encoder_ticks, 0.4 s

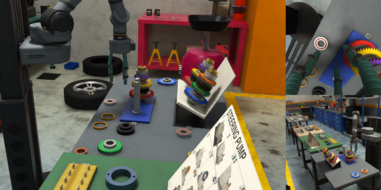R joints 67 -92 35 129 -6 19 55, 387 -20 88, 0 -1 -100, 55 83 0, 69. Torso joints 823. Base. Camera 216 -1430 583, 18 91 -38, 98 -19 2
2810,997,2443,3510,1977,2268,2679,69,823,0,0,2048

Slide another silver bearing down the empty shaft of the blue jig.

2854,909,2578,3574,2061,2040,2690,69,823,0,0,2048
